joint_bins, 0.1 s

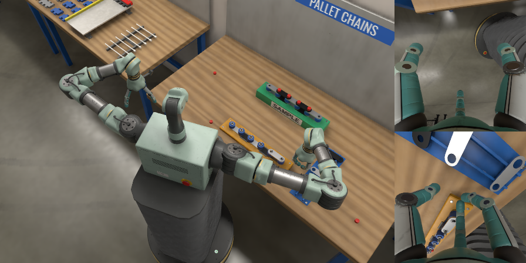R joints 71 99 -83 123 -122 92 21, 279 -497 901, 2 0 -100, -91 41 -2, 31, tips 0 -51 147, 9 5 147, -8 5 146. L joints 105 78 -93 131 -120 119 -76, 331 360 1009, 0 0 -100, 0 -100 0, 142, tips 0 82 147, 71 -41 147, -71 -41 147. Torso joints 359. Base. Camera -574 -346 2294, 51 23 -83, 35 -94 -4

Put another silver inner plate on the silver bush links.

127 128 126 115 132 124 116 57 128 128 128 128 128 128 128 128 128 128 128 128 128 128 128 128 255 128 128 128 128 128 128 128 128 128 128 128 128 128
